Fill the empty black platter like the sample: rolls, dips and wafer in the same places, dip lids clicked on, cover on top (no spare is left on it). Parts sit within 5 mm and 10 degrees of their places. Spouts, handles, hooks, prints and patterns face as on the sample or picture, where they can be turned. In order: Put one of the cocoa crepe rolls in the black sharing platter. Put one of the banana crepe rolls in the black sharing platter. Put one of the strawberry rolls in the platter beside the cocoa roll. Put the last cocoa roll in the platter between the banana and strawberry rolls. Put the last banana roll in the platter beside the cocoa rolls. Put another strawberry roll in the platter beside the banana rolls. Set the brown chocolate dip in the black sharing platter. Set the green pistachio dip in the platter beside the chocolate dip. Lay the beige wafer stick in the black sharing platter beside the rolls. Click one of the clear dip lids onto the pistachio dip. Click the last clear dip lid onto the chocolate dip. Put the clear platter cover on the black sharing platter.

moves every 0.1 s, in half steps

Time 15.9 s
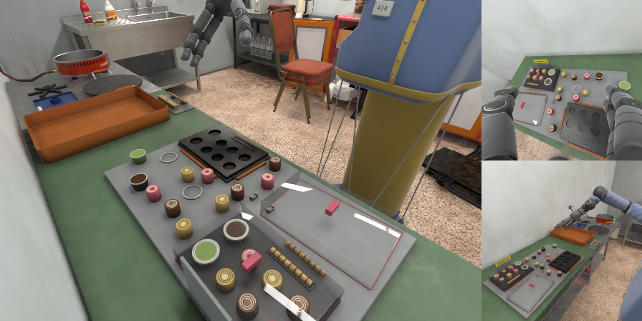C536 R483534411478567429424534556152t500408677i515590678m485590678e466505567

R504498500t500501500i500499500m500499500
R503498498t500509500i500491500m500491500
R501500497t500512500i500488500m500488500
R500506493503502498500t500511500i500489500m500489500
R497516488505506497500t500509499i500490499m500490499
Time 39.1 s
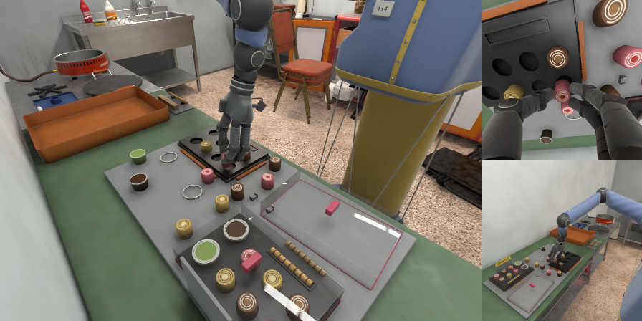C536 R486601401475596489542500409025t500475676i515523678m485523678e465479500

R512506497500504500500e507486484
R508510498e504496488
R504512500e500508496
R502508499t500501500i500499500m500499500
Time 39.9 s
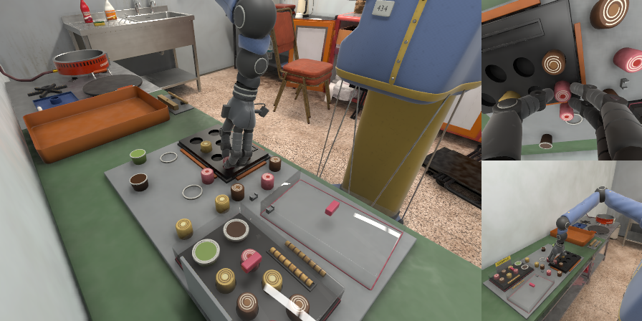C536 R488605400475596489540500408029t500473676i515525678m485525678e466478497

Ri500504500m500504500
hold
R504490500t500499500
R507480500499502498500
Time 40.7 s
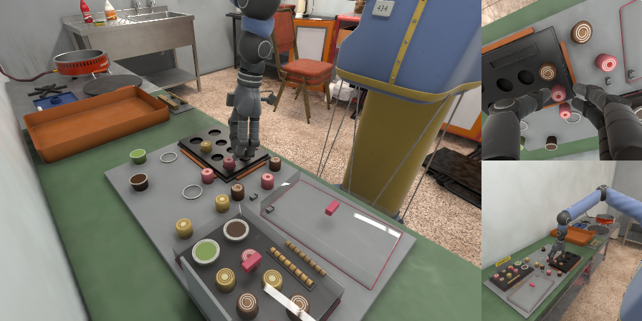C536 R496597401485599491526495403038t500469676i515530678m485530678e466476499

R602496505507550458500e501494497
R601502504510550459500e496518498
R582514504510540466500e491542501
R557524505508528474500
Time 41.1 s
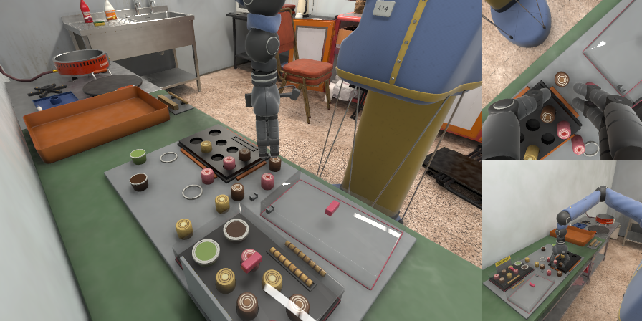C536 R516598401510599497491498400040t500468676i515530678m485530678e466478497

R532522502503516486500
R514516501501506494500
R507506500
hold
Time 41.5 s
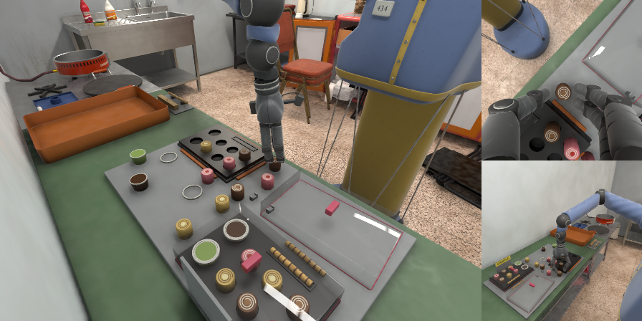C536 R521601402517599497483500401040t500468676i515530678m485530678e465483497

hold
hold
R502500499
R501502497
R501508497
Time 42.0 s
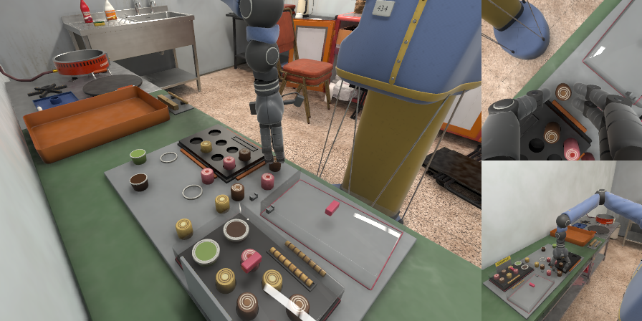C536 R520602402517599497484500401040t500468676i515530678m485530678e465483497

R501512497
R501516497
R502518499t500504500i500495500m500495500
R503516501t500505500
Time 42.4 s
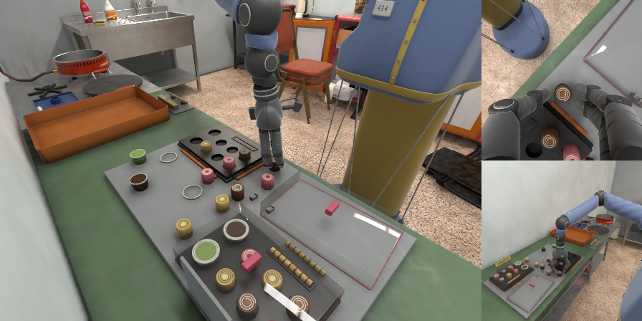C536 R520606401517599497484500401038t500469676i515530678m485530678e465486497

R503512501i500495500m500495500
Rt500505500i500495500m500495500
Rt500505500i500495500m500495500
Ri500495500m500495500
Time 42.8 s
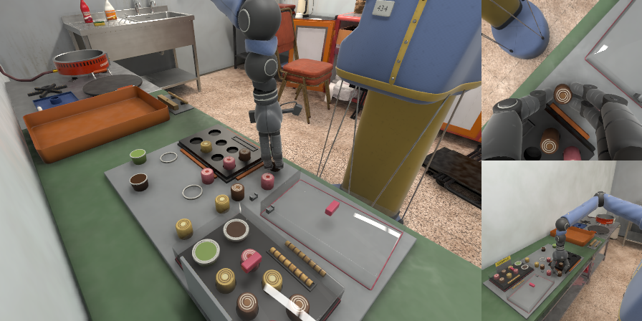C536 R520607401517599497484500401027t500474677i515524679m485524679e465487496

Rt500501499i500499499m500499499
Rt500503499i500498499m500498499
hold
R502496499t500504499i500497499m500497499
R502490499500496500500
R498478501500490500500e503482501
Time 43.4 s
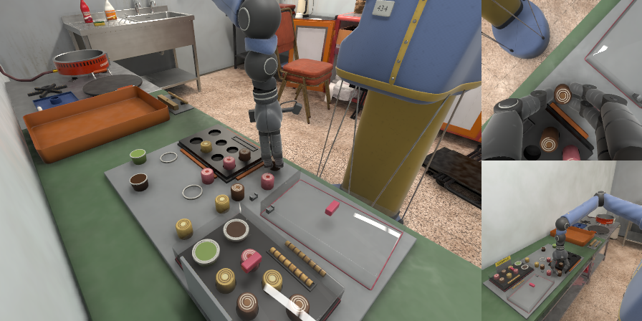C536 R520606401517599498486500401026t500475676i515523678m485523678e465487497

R491456501500478500500e505460504
R482438502500462500500
R476442503500446500500
R471458506500436500500
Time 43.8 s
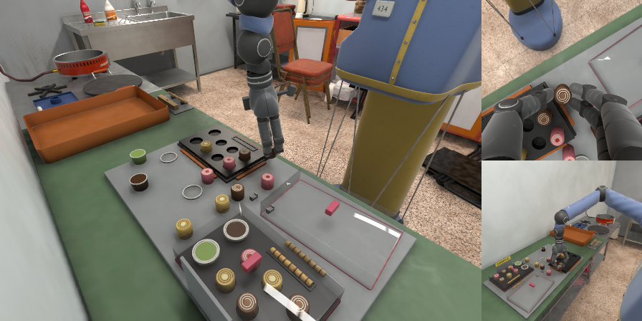C536 R515595402517599502517499402025t500475676i515523678m485523678e466477497

R468478505502432499500e514460480
R467490504503430501500e516464469
R467496504501430502500e518464468
R469498507501430502500
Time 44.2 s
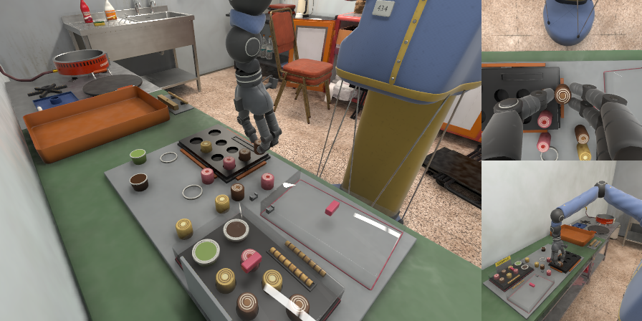C536 R508594404514598511564500423025t500475676i515523678m485523678e470469492

R467498508501430502500
R469498507500430500500
R468498505500430500500e517470478
R468498505499430503500e518466480
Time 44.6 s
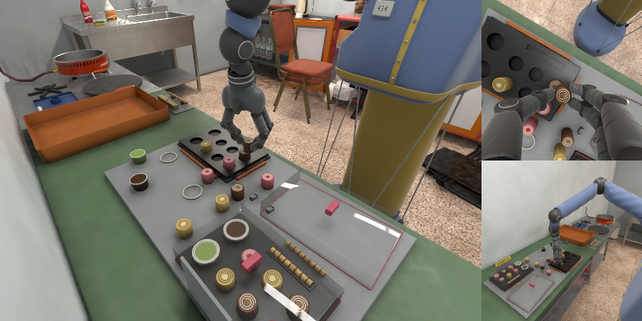C536 R500594406507598517594500465025t500475676i515523678m485523678e473462487

R468496505499428503500e516470483
R469496507500428500500e514472489
R470498509500430500500e514474492
R467498508501430502500
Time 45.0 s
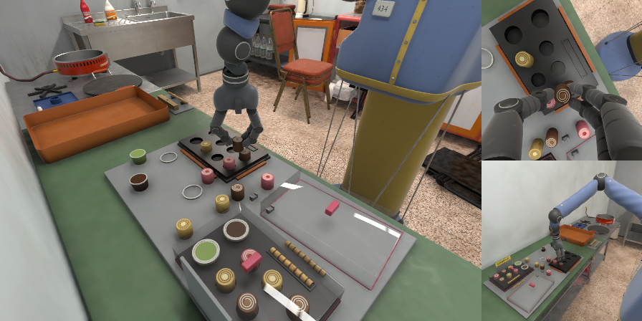C536 R492594407497598517598500517025t500476676i515523678m485523678e477455485

R469496507499430503500
R469496507500430500500
R469496507500432500500
R469498507500430500500e486508527
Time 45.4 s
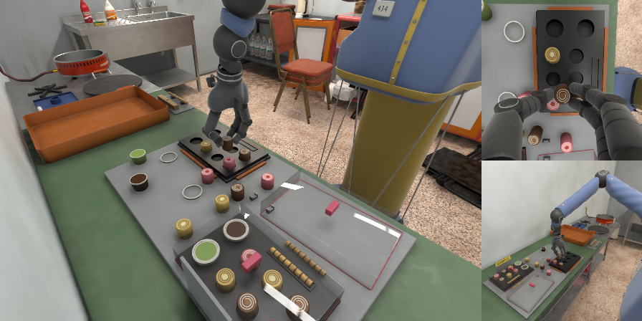C536 R485594409489598514577499564024t500476676i515523678m485523678e478450486

R469498507498432501500e483514534
R470504509498438501500
R480516505500452500500
R488528503500466500500e482534513
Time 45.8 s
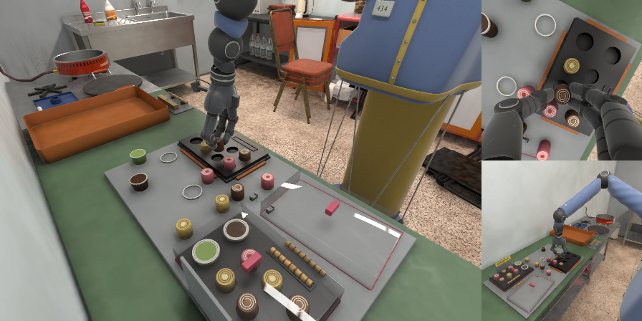C536 R479597410485599508544499590024t500476676i515523678m485523678e476452492

R494530501498482501500e479548511
R498522501499492503500e480542510
R503508501
R504500500
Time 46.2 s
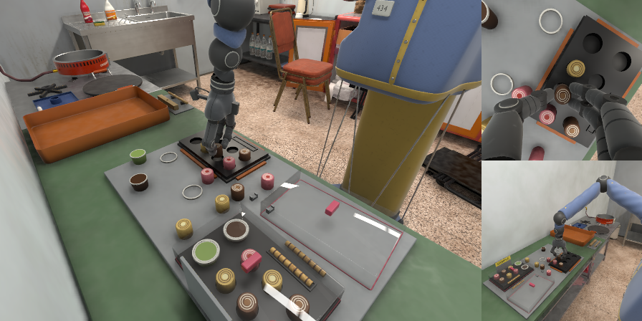C536 R478601410484598507539500592024t500476676i515523678m485523678e472459493

hold
hold
R502498499
R501500497
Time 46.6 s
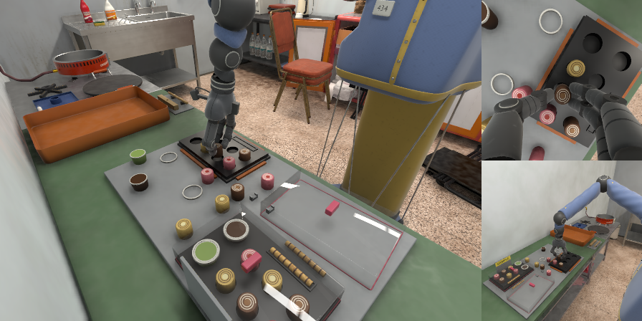C536 R478601410484598507539500592024t500476676i515523678m485523678e472459493

R502504496
R502508496
R503512498
R503514501m500498500
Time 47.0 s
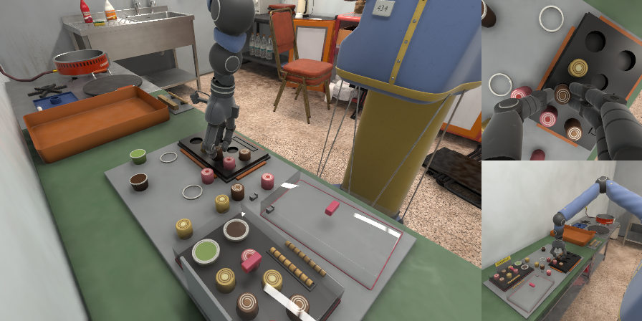C536 R478604410484598507539500592024t500476676i515523678m485523678e472460492

R503510501t500501500i500499500m500499500
R503506501t500499500i500501500m500501500
Rt500498500i500502500m500502500
Rt500496500i500504500m500504500
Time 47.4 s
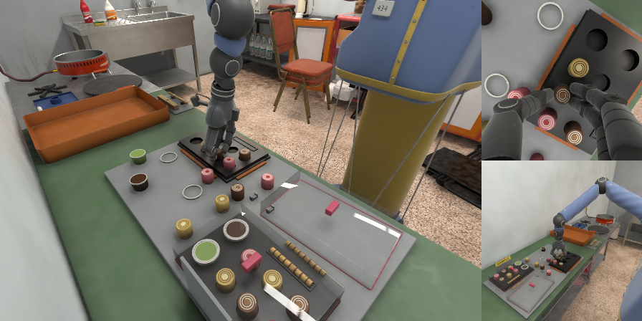C536 R478605410484598507539500592027t500474676i515524678m485524678e472462492

Rt500496500i500505500m500505500
R503498498
Rt500498500
hold
R502492499t500499500
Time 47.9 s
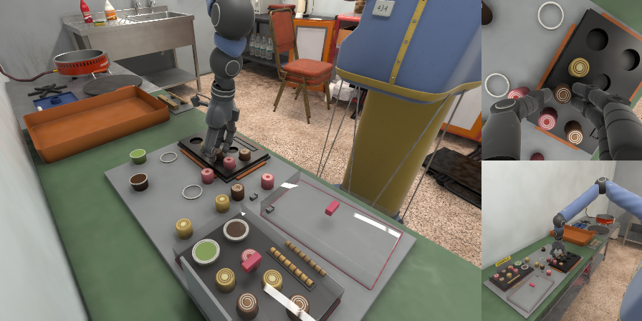C536 R478605410484598507539500592035t500470677i515528678m485528678e472462492

R502484499
R501468490
R498448478500502500500
R492438453501504502500t500498500i500502500m500502500
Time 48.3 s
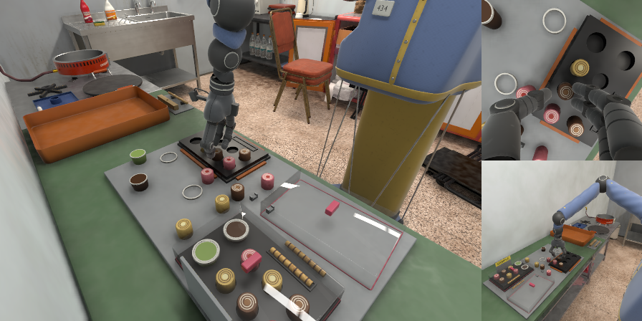C536 R477599408484598507540500592036t500470677i515528678m485529678e473459492

R487444426502504503500
R484462402503504505500e536490410
R481484392504506507500e542506392
R480496388504506507500e542520389
